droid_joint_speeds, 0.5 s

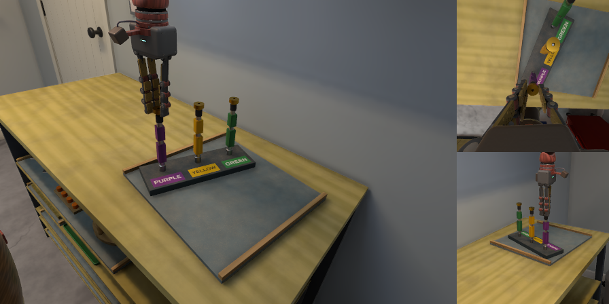R joints 12 8 34 94 0 43 -7, 550 -111 222, 0 0 -100, -8 -100 0, 26. Torso joints 322. Base. Camera 107 -547 496, 74 40 -54, 51 -85 8

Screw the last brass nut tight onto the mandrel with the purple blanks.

[0.00, 0.00, 0.00, 0.00, 0.00, 0.00, 2.10, 0.83, 0.000, 0.000, 0.000, 0.000]
